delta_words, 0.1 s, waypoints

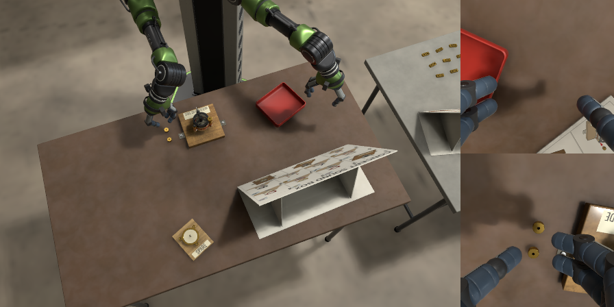R -251 1255 675, 0 100 -1, 82 0 57, 28, tips 0 -23 146, 12 22 146, -12 21 146. L 313 1202 737, 0 100 0, 87 0 -50, 75, tips 0 47 145, 12 -45 147, -12 -45 147. Base. Camera 1341, -1 92 40, 100 1 0

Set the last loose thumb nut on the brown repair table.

R right 50 up 30 cw 7 close 1t500500500i500500500m500500500 L right 0 ccw 1 close 1t500500500i500500500m500500500 B500500500
